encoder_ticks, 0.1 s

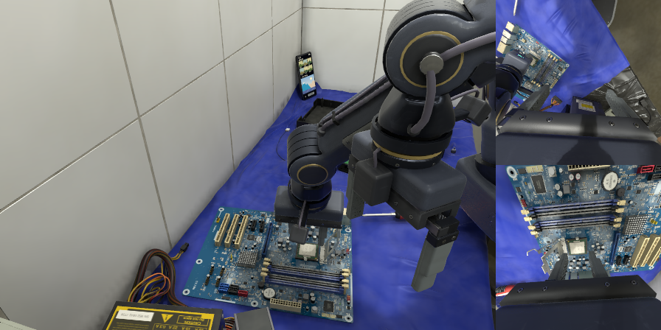R joints -40 71 -62 98 35 48 98, 461 -234 46, -13 -20 -97, 84 -55 0, 40. L joints -36 45 -4 79 -15 68 40, 476 -34 231, 0 0 -100, 0 100 0, 110. Torso joints 488. Camera 716 195 546, -26 -79 -56, -93 35 -5
1597,2851,1341,3158,2450,2589,3164,40,1639,2557,2006,2951,1874,2820,2507,110,488

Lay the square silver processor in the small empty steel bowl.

1597,2848,1347,3162,2445,2581,3167,40,1640,2558,2006,2951,1874,2819,2507,110,489
